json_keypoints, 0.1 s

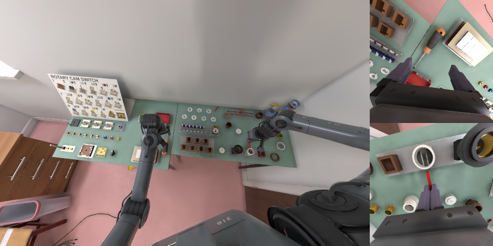R 270 -478 51, 0 0 -100, 43 90 0, 6. L 461 46 126, 0 0 -100, 0 100 0, 94. Base. Camera 215 -19 820, 37 -13 -92, -33 -94 0
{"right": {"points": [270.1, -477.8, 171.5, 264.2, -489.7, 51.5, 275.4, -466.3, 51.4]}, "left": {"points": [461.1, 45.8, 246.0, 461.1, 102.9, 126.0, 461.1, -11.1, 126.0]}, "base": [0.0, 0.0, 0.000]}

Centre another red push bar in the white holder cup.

{"right": {"points": [269.8, -477.4, 167.2, 265.4, -486.8, 47.2, 274.2, -468.6, 47.2]}, "left": {"points": [461.1, 45.7, 246.0, 461.1, 102.7, 126.0, 461.1, -11.3, 126.0]}, "base": [0.0, -0.1, 0.000]}
